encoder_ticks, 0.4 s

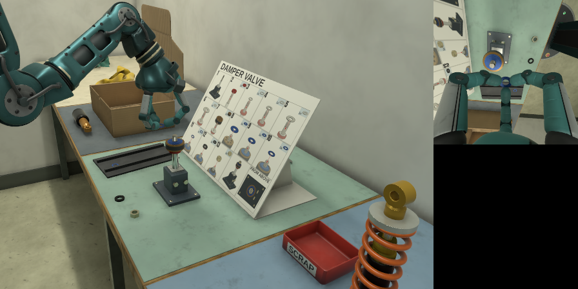R joints -22 4 116 -27 -89 -141, 424 86 176, 0 0 -100, -91 40 0, 18, tips 0 -17 136, 15 9 136, -15 9 136. Torso joints 813. Base. Camera 128 -654 501, 47 77 -42, 86 -51 3
1796,2089,3365,1737,1033,444,18,0,-17,136,15,9,136,-15,9,136,813,0,0,2048

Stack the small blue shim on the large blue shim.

1859,2108,3308,1784,1102,384,3,0,-14,134,10,6,134,-11,6,134,813,0,0,2048
